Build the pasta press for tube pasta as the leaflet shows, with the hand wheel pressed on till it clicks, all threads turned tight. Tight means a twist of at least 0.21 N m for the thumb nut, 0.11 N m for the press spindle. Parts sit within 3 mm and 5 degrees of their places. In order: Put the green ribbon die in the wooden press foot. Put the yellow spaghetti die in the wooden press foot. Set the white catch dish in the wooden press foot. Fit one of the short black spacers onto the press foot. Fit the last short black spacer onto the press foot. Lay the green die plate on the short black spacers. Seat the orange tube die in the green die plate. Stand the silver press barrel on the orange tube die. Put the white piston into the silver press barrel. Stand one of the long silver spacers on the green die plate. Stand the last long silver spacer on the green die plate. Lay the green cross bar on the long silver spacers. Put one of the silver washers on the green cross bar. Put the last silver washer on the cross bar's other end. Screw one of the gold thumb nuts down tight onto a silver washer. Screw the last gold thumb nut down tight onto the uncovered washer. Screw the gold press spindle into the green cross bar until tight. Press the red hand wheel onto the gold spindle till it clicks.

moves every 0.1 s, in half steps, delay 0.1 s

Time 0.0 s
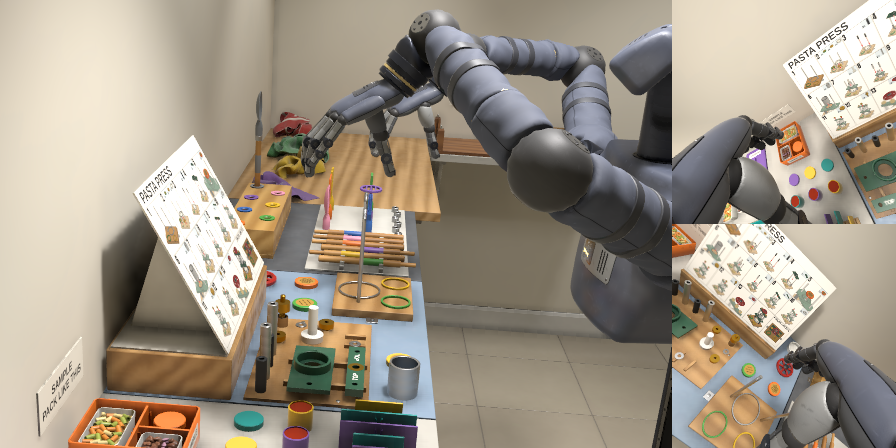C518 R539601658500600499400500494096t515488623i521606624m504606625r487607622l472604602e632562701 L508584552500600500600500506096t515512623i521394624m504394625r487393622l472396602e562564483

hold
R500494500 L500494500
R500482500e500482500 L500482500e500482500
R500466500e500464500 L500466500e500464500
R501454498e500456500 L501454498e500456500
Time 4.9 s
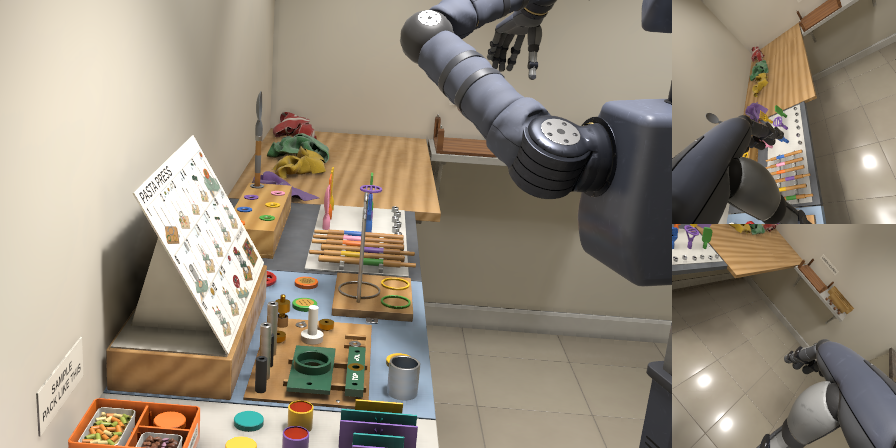C518 R709582688499600500476500597096t515488623i521606624m504606625r487607622l472604602e768542605 L600564699500600500524500403096t515512623i521394624m504394625r487393622l472396602e541544633

B500500479
B500500486
R496500502 L497500500 B500500493
B502500498
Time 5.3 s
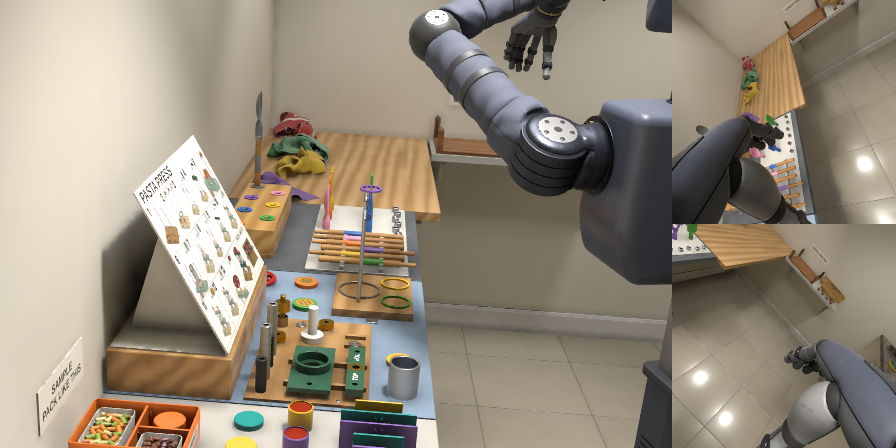C518 R716582683499600500482500598096t515488623i521606624m504606625r487607622l472604602e770542596 L608564702500600500518500402096t515512623i521394624m504394625r487393622l472396602e546544640

B510500499
B520500498
B530500496
B539500495
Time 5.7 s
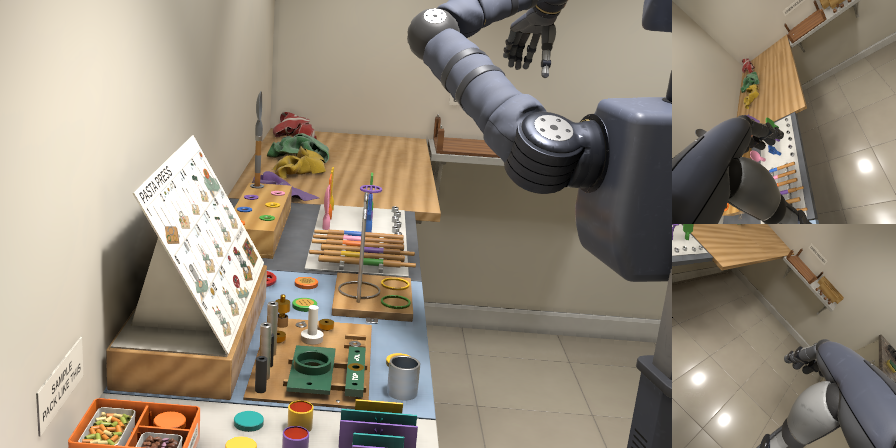C518 R715581688499600501483499599096t515488623i521606624m504606625r487607622l472604602e769542600 L607564706500600500517500402096t515512623i521394624m504394625r487393622l472396602e545544645

R501502508 B548500493
B554500492
B559500491
B563500491
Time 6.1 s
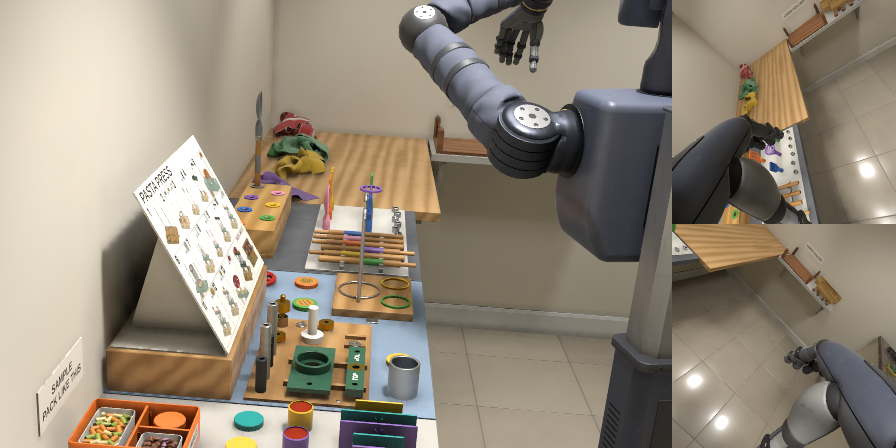C518 R714581709499600500485500599096t515488623i521606624m504606625r487607622l472604602e766542617 L606564730500600500515500401096t515512623i521394624m504394625r487393622l472396602e543544667

B566499490
B567499490
B566499491
B563500492
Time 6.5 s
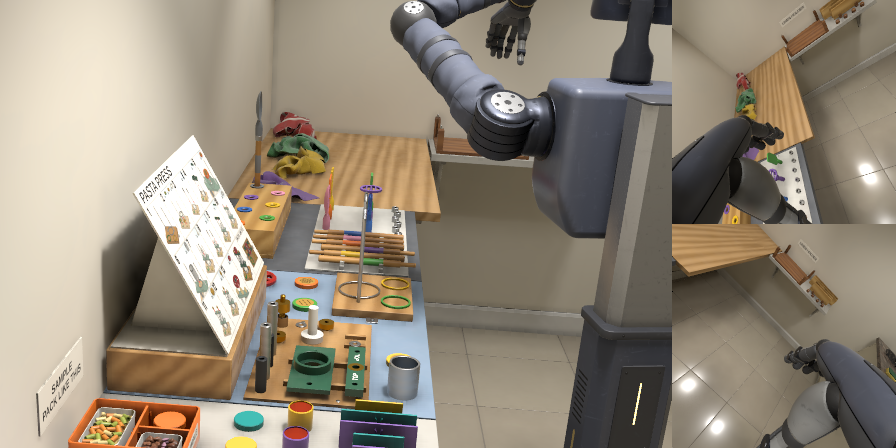C518 R714582736499600500488500599096t515488623i521606624m504606625r487607622l472604602e763542642 L606564760500600500512500401096t515512623i521394624m504394625r487393622l472396602e541544698

B559500492
B554500492
B548500492
L501498496 B540500494
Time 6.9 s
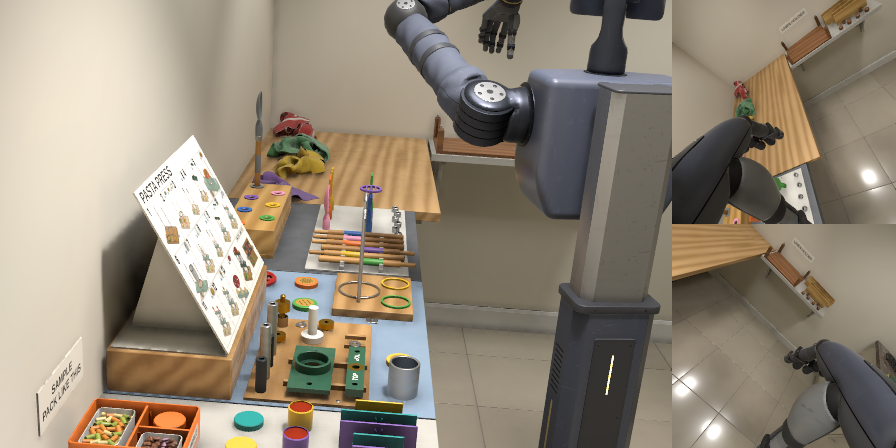C518 R713582760500600500490500600096t515488623i521606624m504606625r487607622l472604602e760542665 L607564786500600500510500400096t515512623i521394624m504394625r487393622l472396602e540544727

B530500495
B521500496
B511500498
B503500501
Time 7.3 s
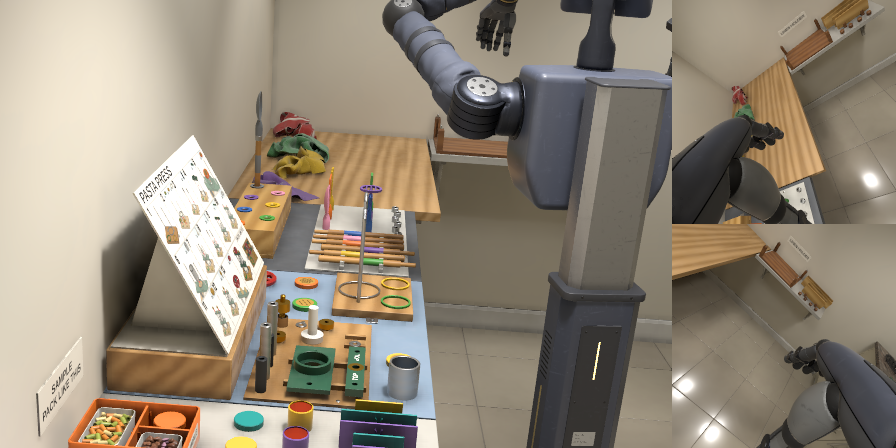C518 R714582771499600500492500600096t515488623i521606624m504606625r487607622l472604602e759542678 L607565799500600500509500400096t515512623i521394624m504394625r487393622l472396602e540544743

B499500507
B499500514
B500500522
L495502504 B500500528
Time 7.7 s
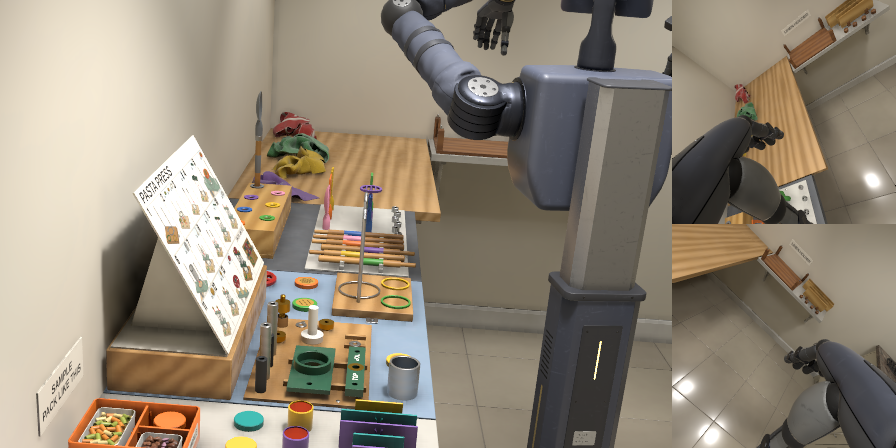C518 R711581772499600500489500599096t515488623i521606624m504606625r487607622l472604602e758542680 L604564797500600500511500401096t515512623i521394624m504394625r487393622l472396602e539544742

R495500504 B500500534
B500500539
B500500545
B500500551
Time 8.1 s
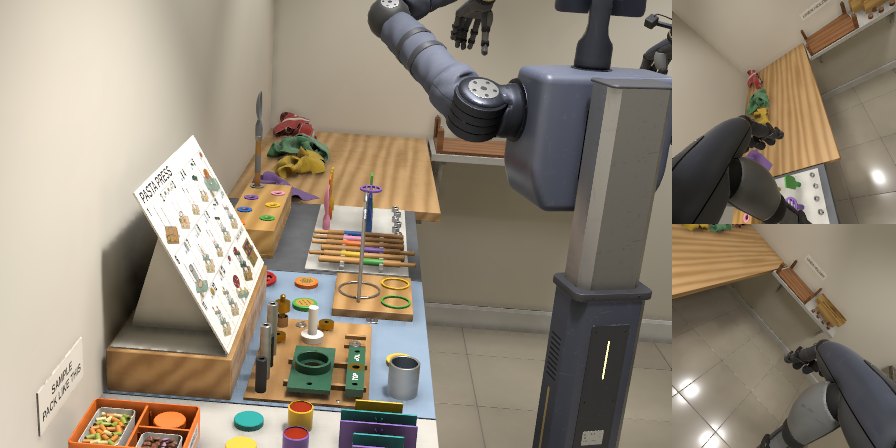C518 R700581779499600500480500598096t515488623i521606624m504606625r487607622l472604602e756542693 L591564795500600500520500402096t515512623i521394624m504394625r487393622l472396602e531544732

R499500502 B500500556
L497500500 B500500561
B500500565
B500500570
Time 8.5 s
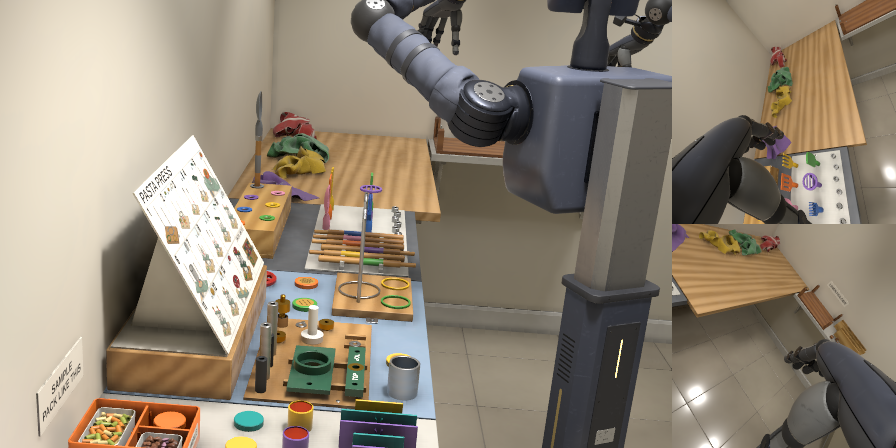C518 R680582789499600500464500593096t515488623i521606624m504606625r487607622l472604602e750542714 L570564786500600500537500407096t515512623i521394624m504394625r487393622l472396602e521544713

B500500573
B500500576
R498500499 L498500499 B500500578
B500500580
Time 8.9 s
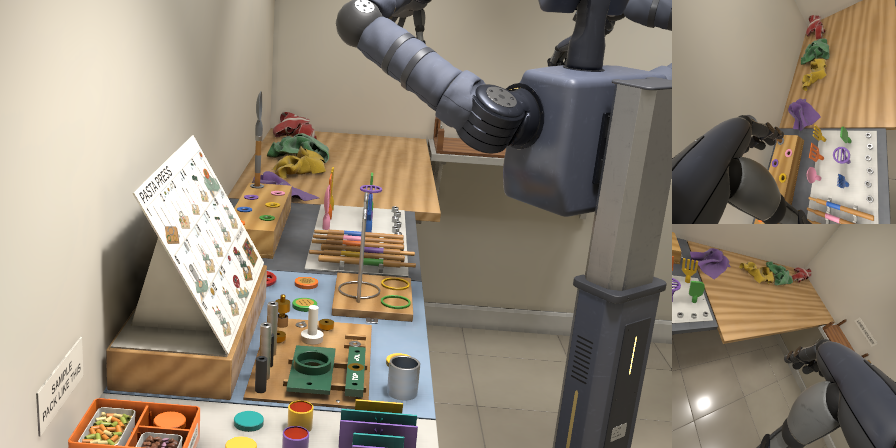C518 R647581797499600500441500581096t515488623i521606624m504606625r487607622l472604602e736542739 L542564766500600500559500419096t515512623i521394624m504394625r487393622l472396602e513544688

B500500582
B500500583
B500500583
B500500583
